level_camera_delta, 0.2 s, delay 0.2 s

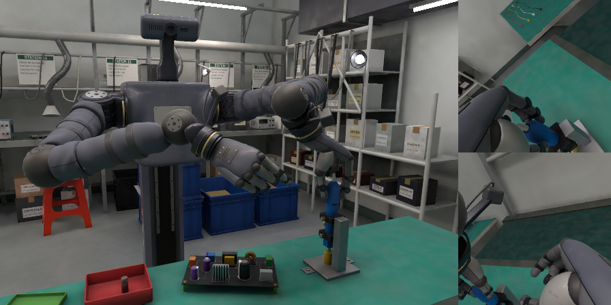R 99 161 616, 76 56 33, 39 0 -92, 16, tips 15 25 125, 15 69 125, 7 44 74, -10 40 66, -21 39 59. L 226 207 676, 0 100 0, -95 0 -31, 23, tips 15 -27 125, 25 -64 127, 6 -65 127, -10 -40 66, -21 -39 59. Base. Camera 381, 0 18 98, 100 0 0

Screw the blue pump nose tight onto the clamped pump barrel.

R500500501500500500499t500501500i500499500m500499500r500500500l501500500 L500499499500553501483t502482495i498509496m499508496r500500497l501500497 B500500500
